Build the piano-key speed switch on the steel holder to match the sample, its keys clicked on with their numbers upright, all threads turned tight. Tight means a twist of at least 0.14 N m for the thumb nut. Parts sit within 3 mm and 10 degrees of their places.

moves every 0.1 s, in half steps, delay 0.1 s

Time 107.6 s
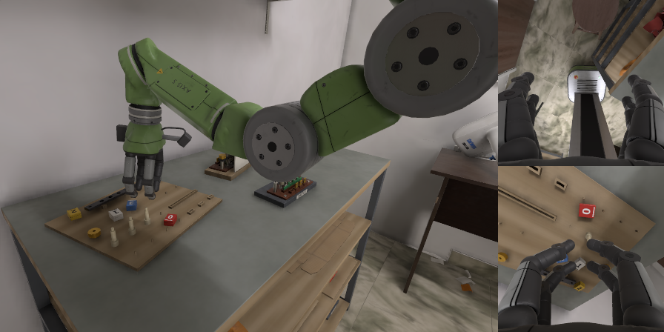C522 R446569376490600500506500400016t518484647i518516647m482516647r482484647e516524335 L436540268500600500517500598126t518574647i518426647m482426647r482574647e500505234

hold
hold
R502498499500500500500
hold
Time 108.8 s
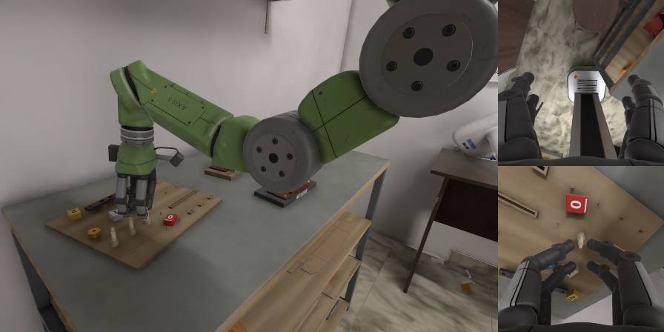C522 R445576375490600500506500400016t518484647i518516647m482516647r482484647e516526334 L436540268500600500517500598126t518574647i518426647m482426647r482574647e500505234

hold
hold
R503500498t500506500i500494500m500495500r500506500
R503502498
Rt500506500i500493500m500495500
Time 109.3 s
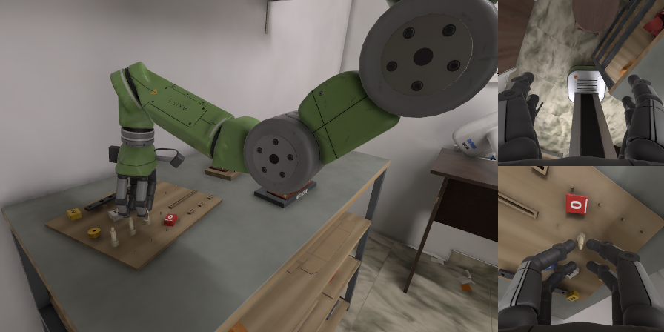C522 R446577375490599500506500400008t518488647i518513647m482513647r482488647e516526334 L436540268500600500517500598126t518574647i518426647m482426647r482574647e500505234

Rt500506500i500493500m500494500r500506500
Rt500501500i500498499m500495500r500506500
R502494499t500500499m500494500r500506500
R503474501t500505498i500493497m500497498r500503498
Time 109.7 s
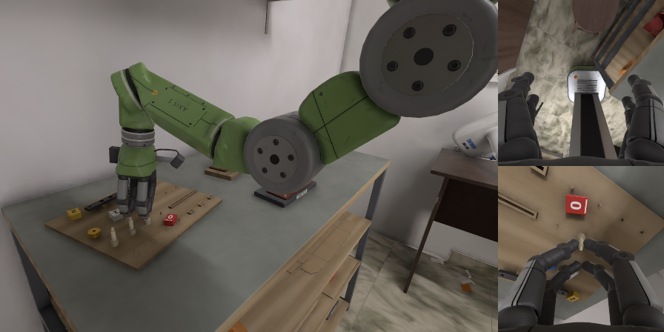C522 R446576375490599500506500400006t518489647i518511647m482508647r482494647e516526334 L436540268500600500517500598126t518574647i518426647m482426647r482574647e500505234

R508448509t500509497i500488496m500493496r500507496
R531432540t500512496i500484494m500489494r500511494
R555432572500502500500t500512495i500483493m500488494r500512494
R576446592i500483492
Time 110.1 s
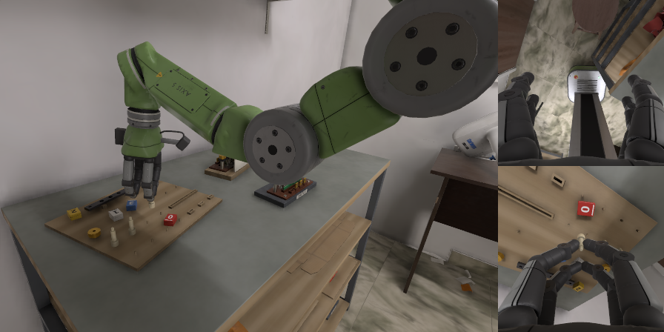C522 R451565383489599500506501400002t518492647i518510648m482506646r482495646e517522337 L436540268500600500517500598126t518574647i518426647m482426647r482574647e500505234

R591460597499502498500
R602476592499502498500
R607482589501504497500
R614488581
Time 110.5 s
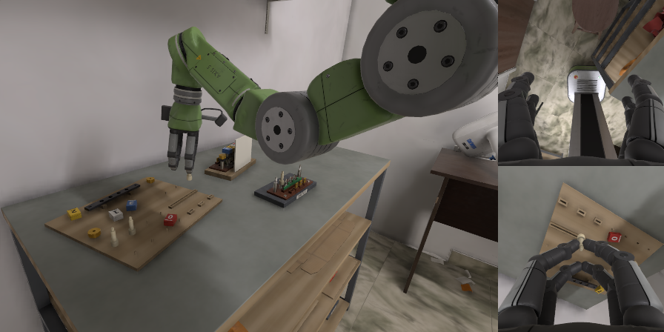C522 R471559402489599499504500400002t518492647i518510647m482506646r482495646e522519343 L436540268500600500517500598126t518574647i518426647m482426647r482574647e500505234

R621492572501502497500
R627498564501502497500
R628500558502504499500
R632504549
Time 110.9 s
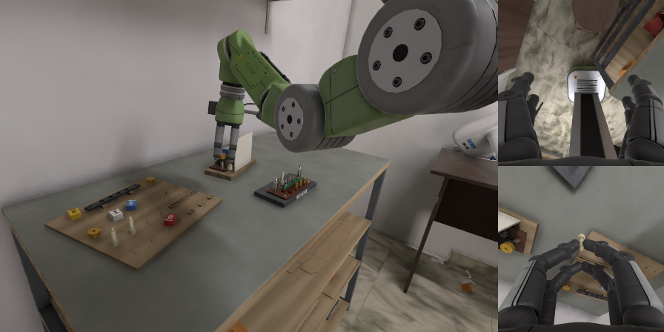C522 R495558416490599499502500400002t518492647i518510647m482506646r482495646e529517347 L436540268500600500517500598126t518574647i518426647m482426647r482574647e500505234

R634508541
R631518528501502497500
R622528517501504497500
R591534508
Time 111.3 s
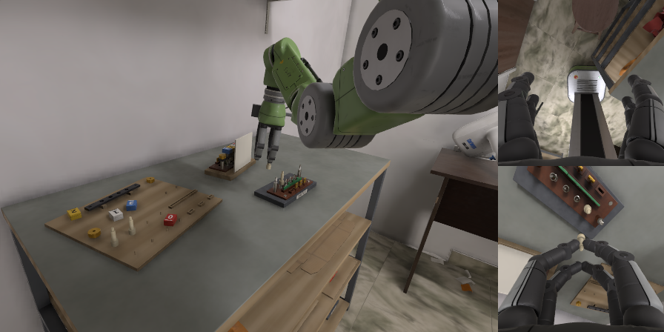C522 R522561423490599500500500400002t518492647i518510647m482506646r482495646e537517349 L436540268500600500517500598126t518574647i518426647m482426647r482574647e500505234

R555534502
R525522499
hold
hold
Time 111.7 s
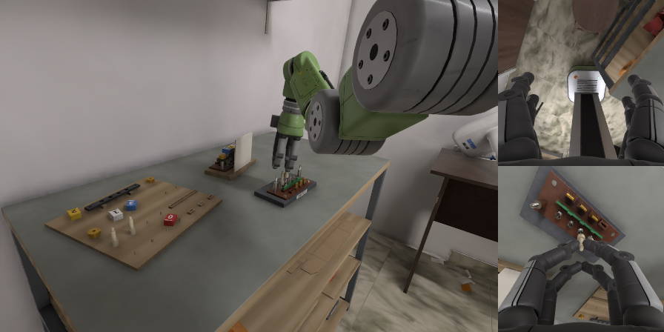C522 R529566424490600500500500400002t518492647i518510647m482506646r482495646e539519348 L436540268500600500517500598126t518574647i518426647m482426647r482574647e500505234

hold
R502504499
R502508499499500498500
R502508499
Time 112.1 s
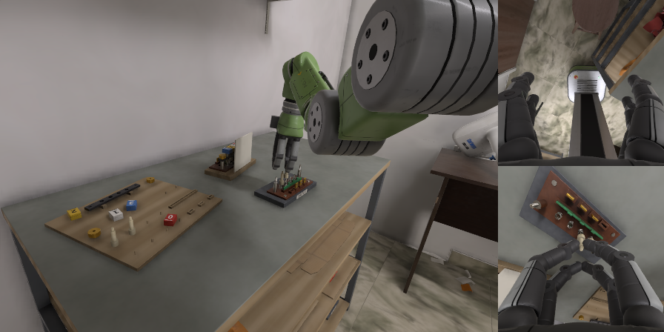C522 R529567424491600500500500400002t518492647i518510647m482506646r482495646e538519348 L436540268500600500517500598126t518574647i518426647m482426647r482574647e500505234

R502504499
R501508497
R502510496
hold
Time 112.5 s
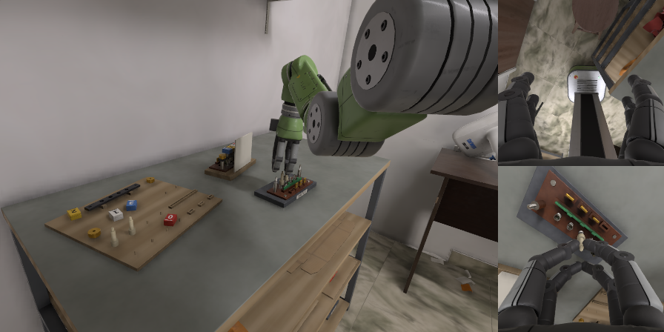C522 R529569424491600499500499400002t518492647i518510647m482506646r482495646e538520348 L436540268500600500517500598126t518574647i518426647m482426647r482574647e500505234

hold
R502500499
hold
R501498497
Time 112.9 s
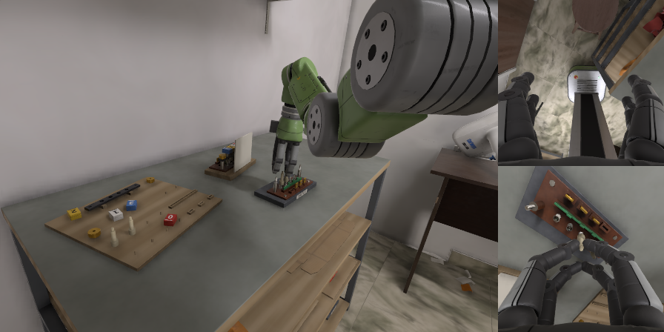C522 R529570424491600500500500400002t518492647i518510647m482506646r482495646e538520348 L436540268500600500517500598126t518574647i518426647m482426647r482574647e500505234

Rt500509496i500487495m500491496r500509496
Rt500503499i500496499m500497499r500503499
Rt500499500i500501500m500501500r500499500
Rt500498500m500501500r500499500
Rt500498500i500501500m500502500r500498500
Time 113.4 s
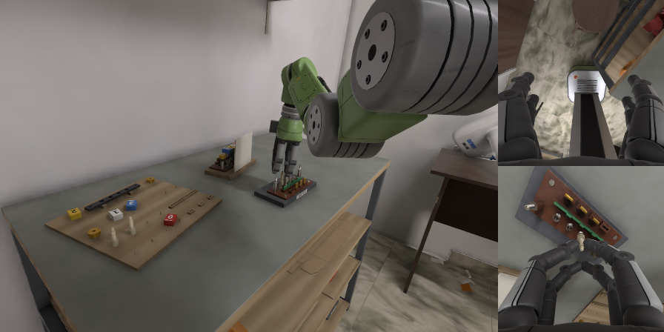C522 R529570424491600500500500400006t518490648i518512648m482508646r482493646e538520348 L436540268500600500517500598126t518574647i518426647m482426647r482574647e500505234

Rt500498500i500502500m500502500r500498500
Rt500495499i500505499m500506500r500494500
Rt500495499i500505499m500506500r500492500
Ri500503499m500506500
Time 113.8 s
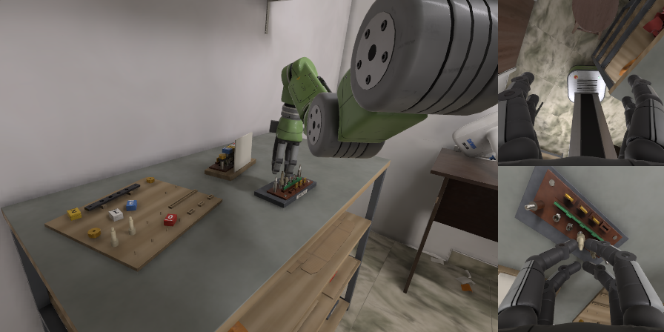C522 R529570424491600500500500400012t518486647i518514647m482511646r482490646e538520348 L436540268500600500517500598126t518574647i518426647m482426647r482574647e500505234

hold
R501494497
R499474498m500501501
R489450497
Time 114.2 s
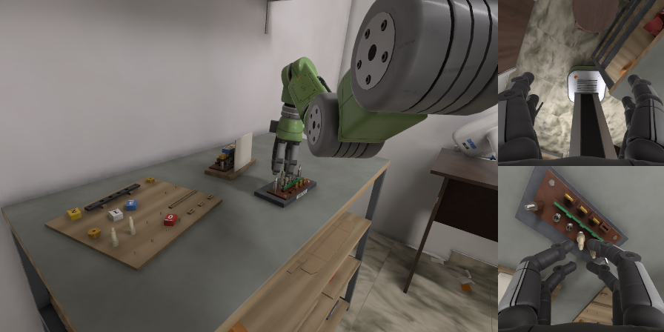C522 R529568424491600500500500400016t518484647i518516647m482516646r482485646e538519348 L436540268500600500517500598126t518574647i518426647m482426647r482574647e500505234

R449440493
R406446484498498501500
R380462474
R372474465500498500500
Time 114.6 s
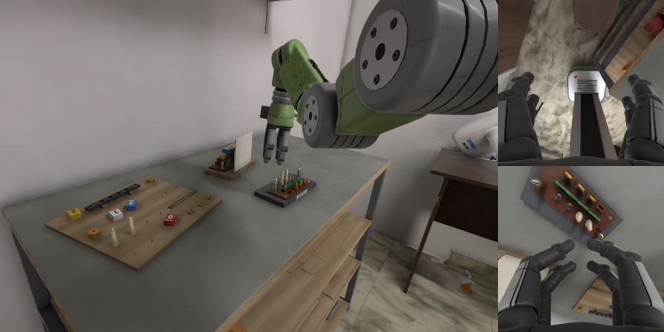C522 R516558422491600499500499400016t518484647i518516647m482516647r482485646e533516349 L436540268500600500517500598126t518574647i518426647m482426647r482574647e500505234

R371484456501498502500
R375490447499496503500
R380494439
R384496432499498503500
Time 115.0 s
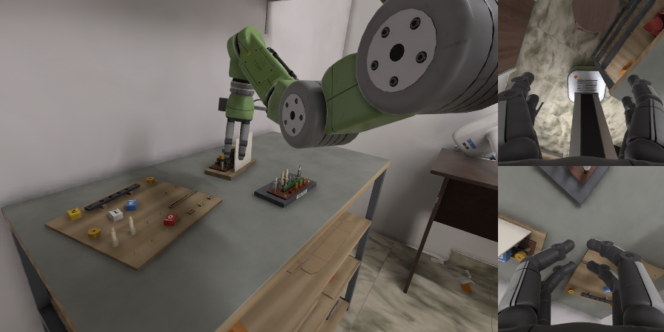C522 R486555411492600499502500400016t518484647i518516647m482516647r482485646e526516347 L436540268500600500517500598126t518574647i518426647m482426647r482574647e500505234

R386498424
R391502416501498502500
R397506410501496502500
R403508404
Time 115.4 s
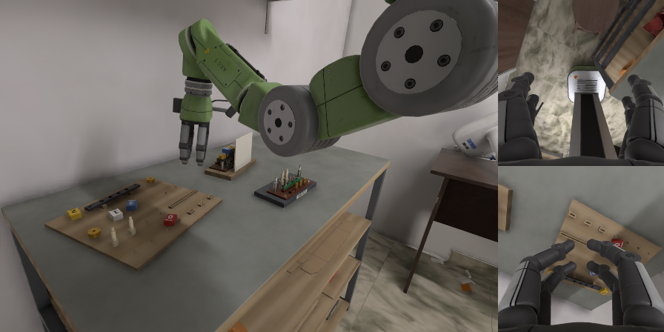C522 R463556395492600500504501400016t518484647i518516647m482516647r482485646e519519342 L436540268500600500517500598126t518574647i518426647m482426647r482574647e500505234

R409512399499498503500
R418520395499498503500
R431534397
R445544405499498503500
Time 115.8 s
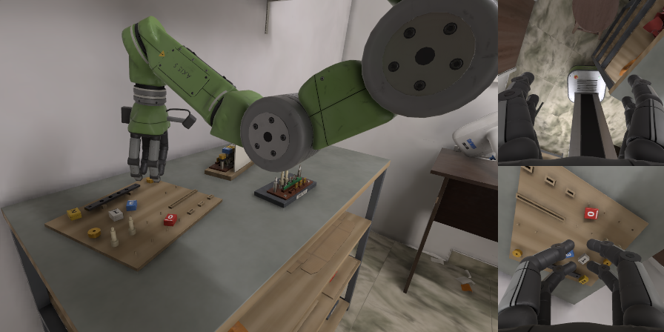C522 R446560374491600500505501400016t518484647i518516647m482516647r482485646e514522336 L436540268500600500517500598126t518574647i518426647m482426647r482574647e500505234

R465550435
R486546469
R498528492
R503510498
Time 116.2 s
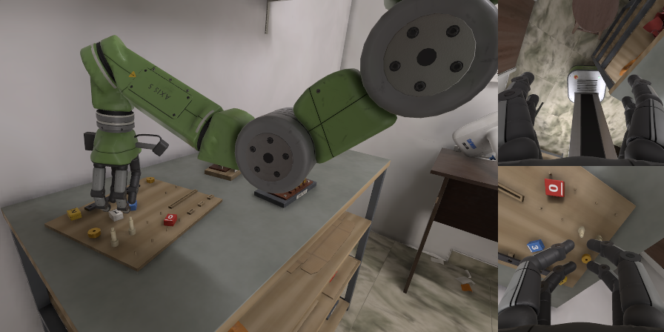C522 R441569365491600500506501400016t518484647i518516647m482516647r482485646e514526332 L436540268500600500517500598126t518574647i518426647m482426647r482574647e500505234

hold
hold
R502514499
R502526499
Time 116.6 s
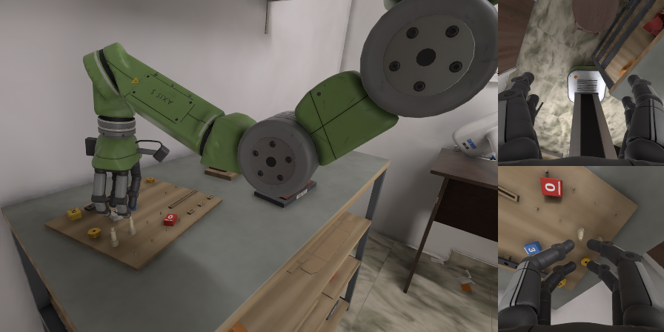C522 R441570366490600500506500400016t518484647i518516647m482516647r482485646e514526332 L436540268500600500517500598126t518574647i518426647m482426647r482574647e500505234

R503530498
R503524501
R502516499
hold
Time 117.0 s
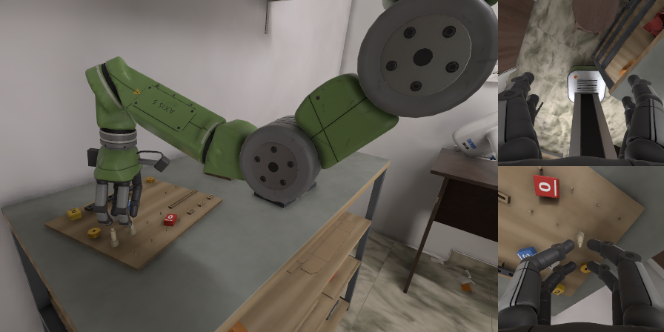C522 R441576366490600500506500400016t518484647i518516647m482516647r482485646e515528332 L436540268500600500517500598126t518574647i518426647m482426647r482574647e500505234

hold
hold
R502502499t500505500i500494500m500494500r500504500
hold
R502502499t500505500m500494500
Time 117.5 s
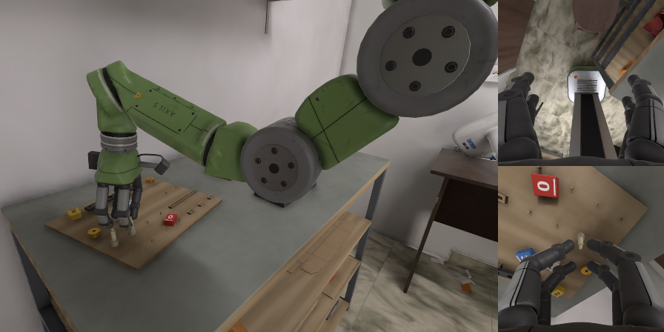C522 R441577366490600500506500400012t518486647i518514647m482514647r482486646e515528332 L436540268500600500517500598126t518574647i518426647m482426647r482574647e500505234

Rt500505500i500494499m500494499r500504500
Rt500505500i500494500m500494500r500504501
R502494499t500500499i500499500m500494500r500504501
R502470499t500499499r500505500
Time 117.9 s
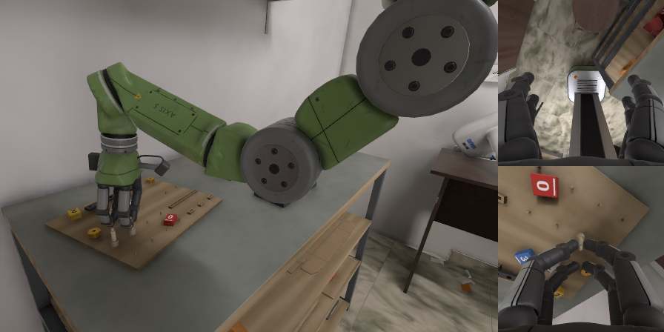C522 R441577366490600500506500400005t518490647i518511648m482507647r482490647e515528332 L436540268500600500517500598126t518574647i518426647m482426647r482574647e500505234

R506442506t500504498i500494497m500497498r500503498
R524424539t500509498i500489496m500493496r500508496
R547422574t500512496i500485494m500488494r500512494
R570436600499502498500t500511496i500484493m500487494r500513494
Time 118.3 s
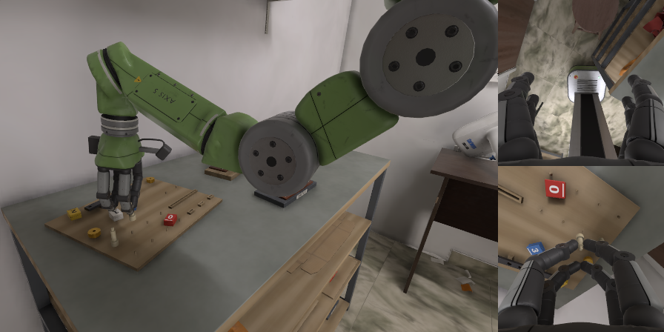C522 R445563373490599500506501400003t518491647i518510647m482505646r482493646e515524335 L436540268500600500517500598126t518574647i518426647m482426647r482574647e500505234

R582456609m500488494
R594472609499502498500i500484493
R601480605500502500500
R607486597502504499500
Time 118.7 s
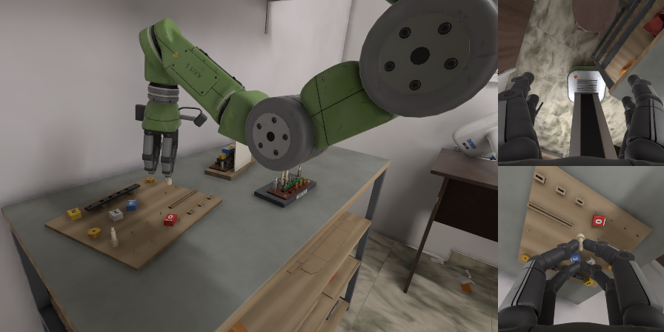C522 R463556395489599499504499400003t518491647i518510647m482504646r482493646e519520342 L436540268500600500517500598126t518574647i518426647m482426647r482574647e500505234

R616490591
R621492584501502497500
R625496576501502497500
R628500570
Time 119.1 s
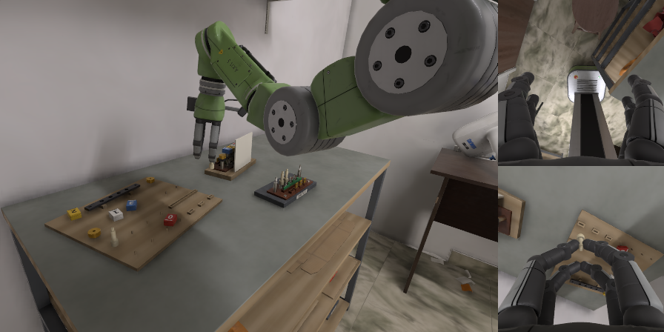C522 R484555411490599499503499400003t518491647i518510647m482504646r482493646e526517348 L436540268500600500517500598126t518574647i518426647m482426647r482574647e500505234

R633502562502502499500
R637506553502504499500
R639512545
R636524532501502497500e538494510
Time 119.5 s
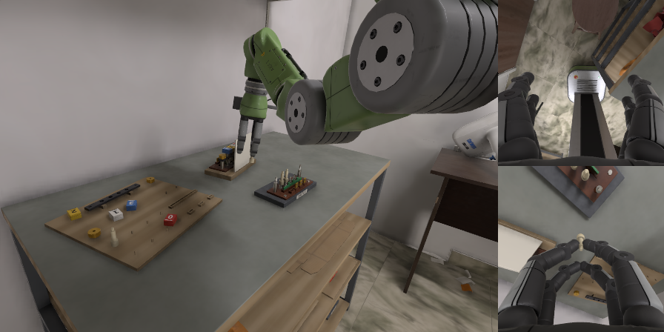C522 R514556425489599500501500400003t518491647i518510647m482504646r482493646e534516352 L436540268500600500517500598126t518574647i518426647m482426647r482574647e500505234

R624536523501502497500e536500506
R584544512e523510500
R546546503
R516528500502502499500
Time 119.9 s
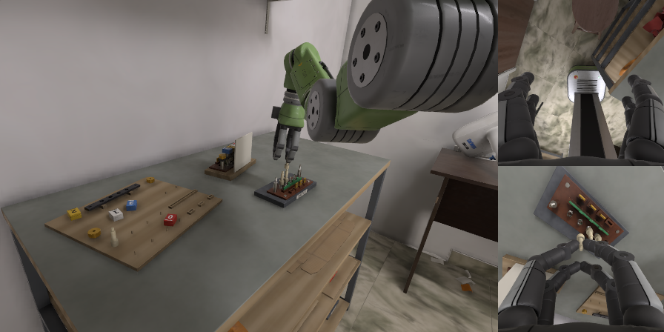C522 R532564428490599499500499400003t518491647i518510647m482504646r482493646e539517353 L436540268500600500517500598126t518574647i518426647m482426647r482574647e500505234

Rt500508497i500488495m500492496r500508496
R501500497t500505498i500491497m500496498r500505498
hold
hold
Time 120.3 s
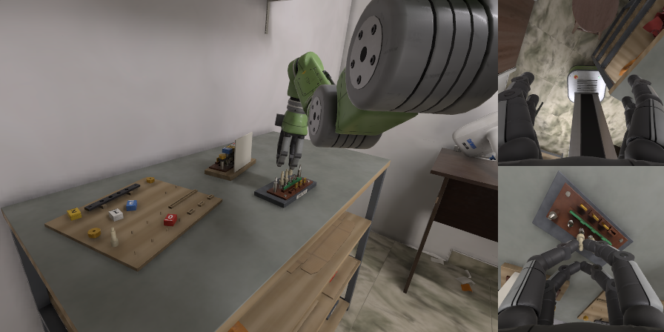C522 R533566428490600500499500400003t518491647i518510648m482505646r482493646e540518352 L436540268500600500517500598126t518574647i518426647m482426647r482574647e500505234

hold
R502502499497500499500
R504506500493500500500
R503506498
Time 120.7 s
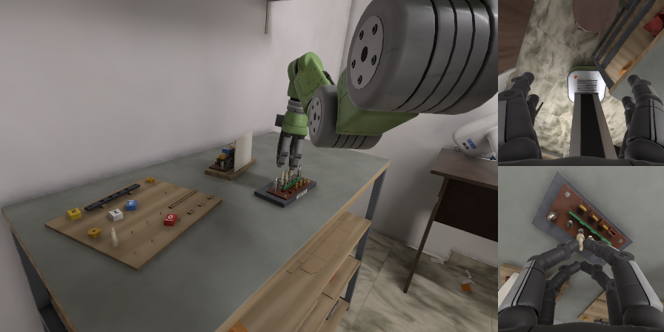C522 R533567428490600498499498400003t518491647i518510648m482505646r482493646e540517354 L436540268500600500517500598126t518574647i518426647m482426647r482574647e500505234

R502506499
R501508497
R501510497
R502506496
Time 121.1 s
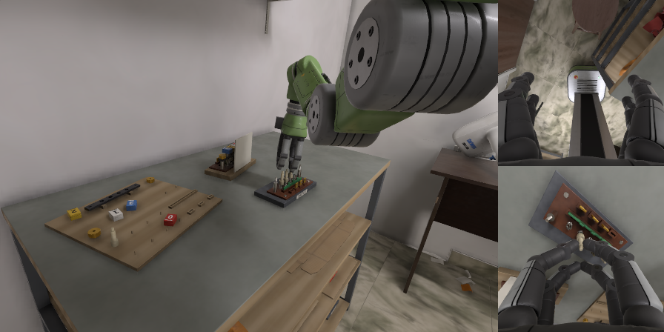C522 R533569428490599497499497400003t518491647i518510648m482505646r482493646e540518354 L436540268500600500517500598126t518574647i518426647m482426647r482574647e500505234

hold
R502498499
hold
hold
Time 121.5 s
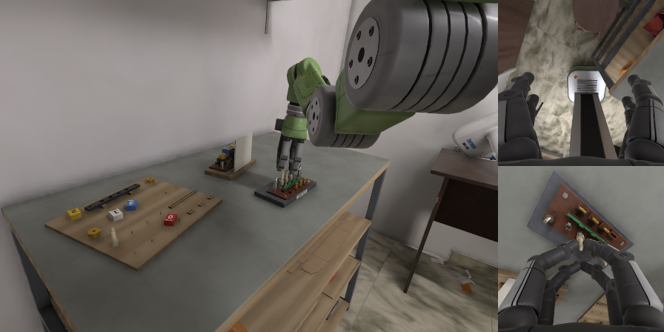C522 R533570428490599497499497400003t518491647i518510648m482505646r482493646e540518354 L436540268500600500517500598126t518574647i518426647m482426647r482574647e500505234

hold
Rt500503499i500495498m500497499r500502499
Rt500501500i500499500m500499500r500501500
Rt500499500i500501500m500501500r500499500
Rt500498500i500502500m500502500r500498500
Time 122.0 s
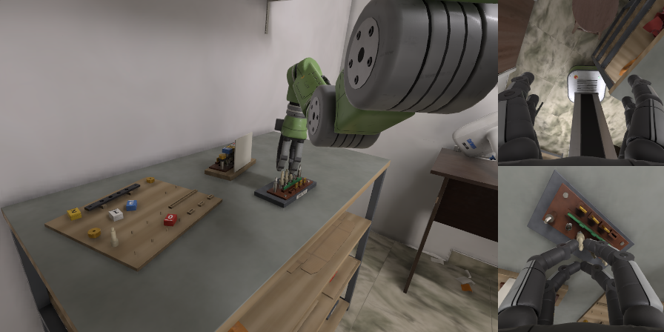C522 R533570428490599497499497400005t518490648i518511648m482506647r482492647e540518354 L436540268500600500517500598126t518574647i518426647m482426647r482574647e500505234

Rt500498500i500502500m500503500r500498500
Rt500497500i500503500m500503500r500497500
Rt500495499i500506499m500508500r500494500
Ri500504499m500508500
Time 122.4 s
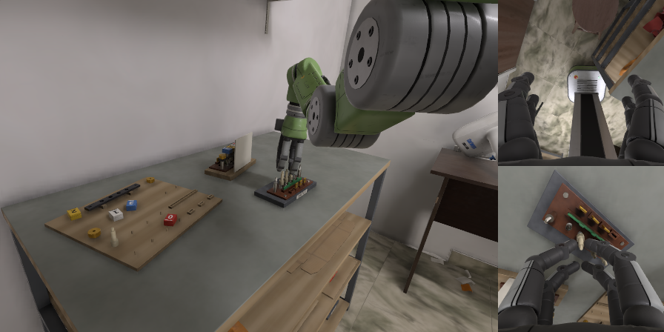C522 R533570428490599497499497400011t518487648i518513648m482509647r482489647e540518354 L436540268500600500517500598126t518574647i518426647m482426647r482574647e500505234

Rt500498499
Rr500498500
R501486497i500500499
R496460498r500499500
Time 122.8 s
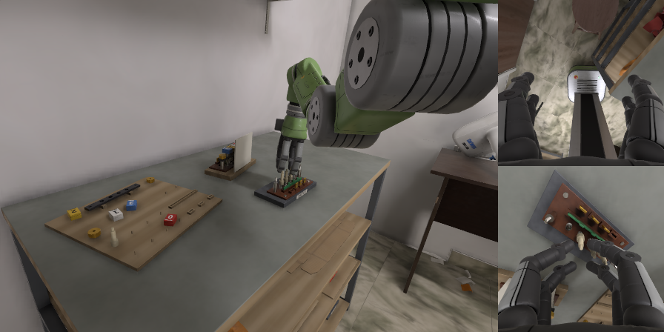C522 R533569428490599497499497400017t518484646i518517647m482516647r482485647e540518354 L436540268500600500517500598126t518574647i518426647m482426647r482574647e500505234

R468444494
R425442487500498500500
R390454475
R373468467500496500500
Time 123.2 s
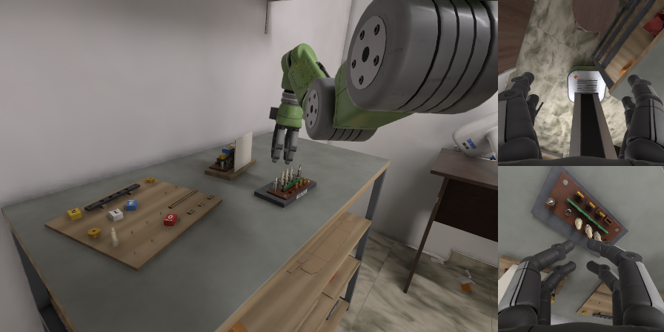C522 R519558426491600497500497400016t518484646i518516646m482516647r482484647e535514354 L436540268500600500517500598126t518574647i518426647m482426647r482574647e500505234

R371480456
R374488450501498502500
R378492440
R381494434501498502500
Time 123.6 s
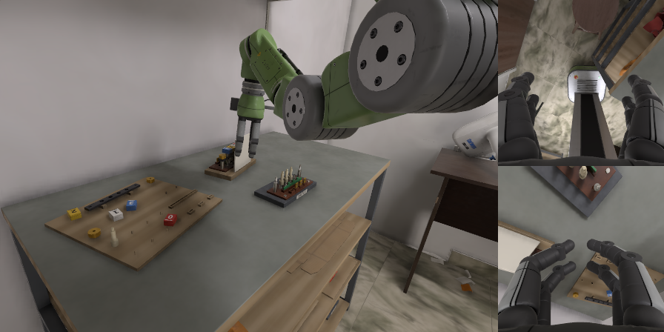C522 R496556418491600498502498400016t518484646i518516646m482516647r482484647e527515350 L436540268500600500517500598126t518574647i518426647m482426647r482574647e500505234

R386496426
R387498421501498502500
R392500413
R396502409499498503500
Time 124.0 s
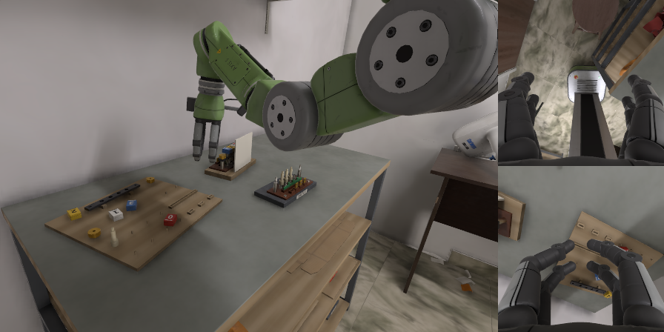C522 R472555403491600499503499400016t518484646i518516646m482516647r482484647e520517344 L436540268500600500517500598126t518574647i518426647m482426647r482574647e500505234

R403504402499498503500
R409508396499496503500
R416512392
R423516388501498502500
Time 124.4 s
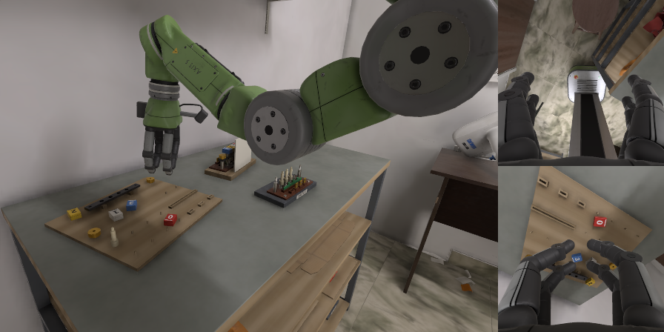C522 R452557383491600499505499400016t518484646i518516646m482516647r482484647e514520338 L436540268500600500517500598126t518574647i518426647m482426647r482574647e500505234

R432524387501498502500
R443538390
R460544414499498503500
R481550449
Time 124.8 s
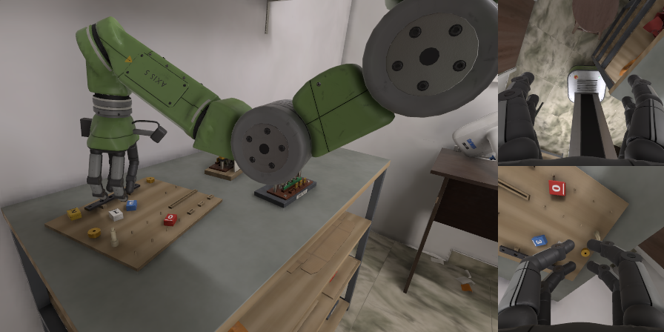C522 R438563360491600500506500400016t518484646i518516646m482516647r482484647e511524331 L436540268500600500517500598126t518574647i518426647m482426647r482574647e500505234

R495538480
R501520495
hold
hold
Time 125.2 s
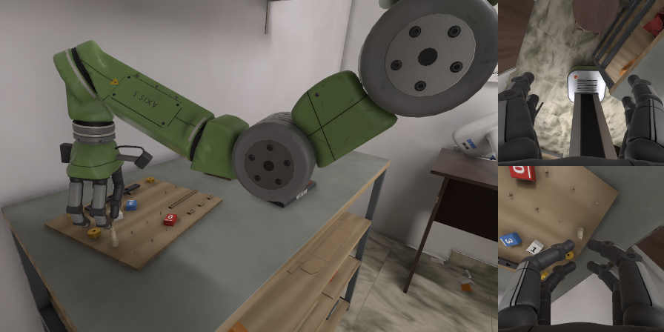C522 R436570356490600499506500400016t518484646i518516646m482516647r482484647e512526330 L436540268500600500517500598126t518574647i518426647m482426647r482574647e500505234

hold
R502512499
R502524499
R503530501
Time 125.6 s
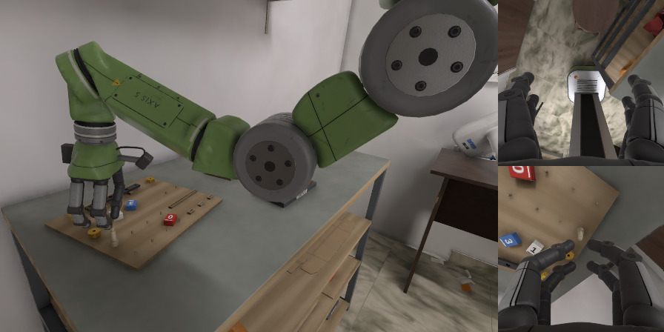C522 R436571356490600499506500400016t518484646i518516646m482516647r482484647e513527330 L436540268500600500517500598126t518574647i518426647m482426647r482574647e500505234

R503524501
R502516499
hold
R502500499
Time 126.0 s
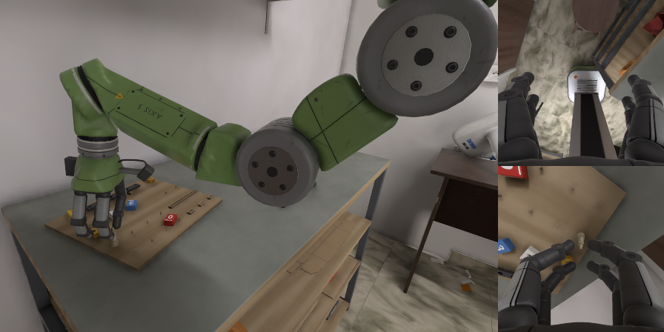C522 R436576356490600499506500400016t518484646i518516646m482516647r482484647e513528330 L436540268500600500517500598126t518574647i518426647m482426647r482574647e500505234

hold
hold
R502502499t500505500i500496500m500495500r500505500
hold
R501502497t500505500m500495500r500505500
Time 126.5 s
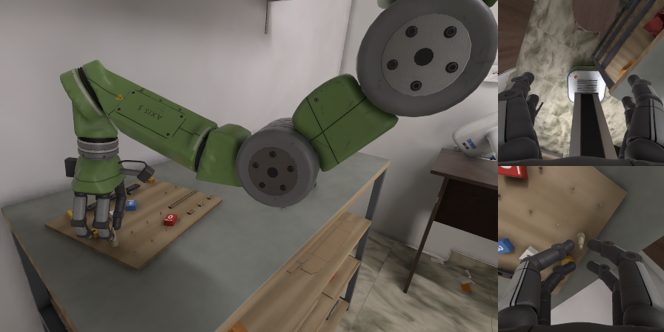C522 R436577356490600499506500400013t518486647i518515646m482514647r482486647e513528330 L436540268500600500517500598126t518574647i518426647m482426647r482574647e500505234

Rt500505500i500496500m500495500r500505500
Rt500505500i500496500m500495500r500505500
R502494499t500502500i500496500m500495500r500505500
R502474499i500499500
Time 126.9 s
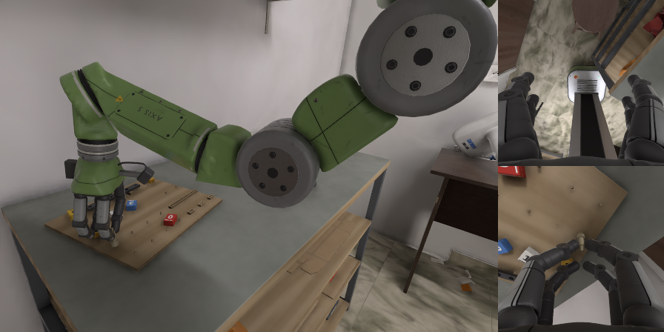C522 R436576356490600499506500400005t518491647i518512647m482508647r482492647e513528330 L436540268500600500517500598126t518574647i518426647m482426647r482574647e500505234

R506448506t500504498i500494498m500495498r500504498
R518430534t500508496i500489495m500491495r500509495
R533426566500502500500t500510495i500486493m500488493r500512493
R548438595m500489494r500511494
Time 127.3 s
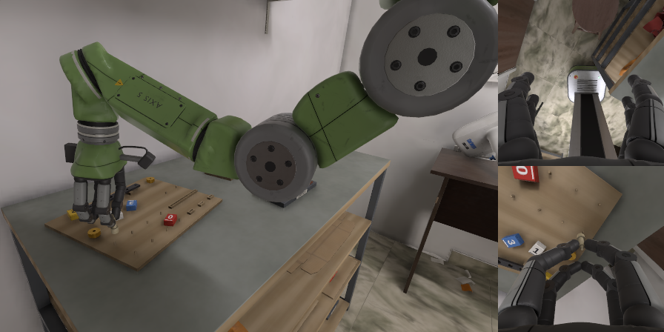C522 R438566361490599499506500400004t518492646i518511647m482506646r482494646e513525332 L436540268500600500517500598126t518574647i518426647m482426647r482574647e500505234

R562454607t500510496r500511495
R573470610501502497500i500487495m500489495
R579478609
R585484603
